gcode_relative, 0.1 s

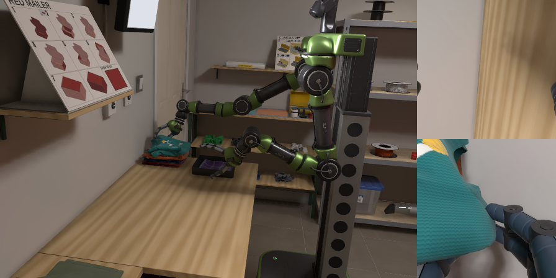R 859 -182 105, 72 51 -47, 52 5 85, 0, tips 0 -4 146, 12 8 147, -12 6 147. L 498 209 130, 93 -19 -32, -33 -1 -94, 126, tips 0 75 146, 12 -74 146, -12 -74 147. Base. Camera 239 1807 678, 16 -95 -27, -98 -17 4

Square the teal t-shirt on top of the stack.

T1 G91 G1 X2.8 Y2.2 Z-0.5
